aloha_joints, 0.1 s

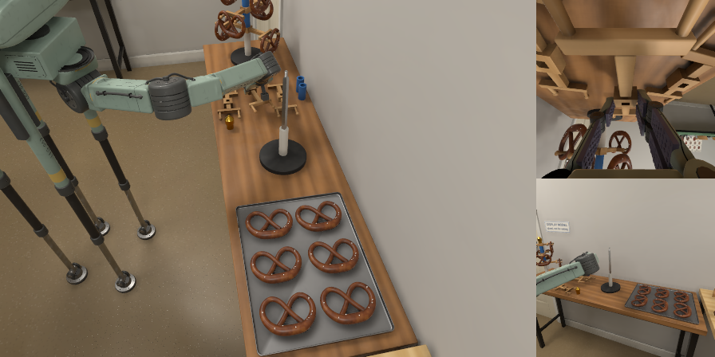R joints 27 105 -103 89 -32 61 103, 686 306 64, -32 60 -73, -87 -49 -2, 33. Torso joints 603. Base. Camera 895 -870 871, -8 66 -74, 99 12 0
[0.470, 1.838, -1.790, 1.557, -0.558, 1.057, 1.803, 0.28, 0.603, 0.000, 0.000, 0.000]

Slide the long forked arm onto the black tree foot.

[0.500, 1.899, -1.749, 1.565, -0.597, 1.156, 1.696, 0.20, 0.603, 0.000, 0.000, 0.000]
